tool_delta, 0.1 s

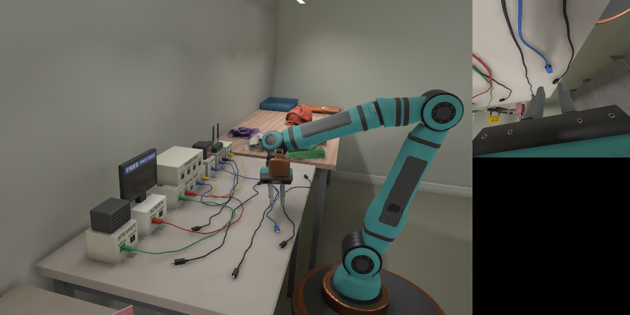R 159 520 1118, 1 71 -71, 100 0 2, 26. Camera 602, 1 31 95, 100 -4 0

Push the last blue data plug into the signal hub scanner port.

R504499536
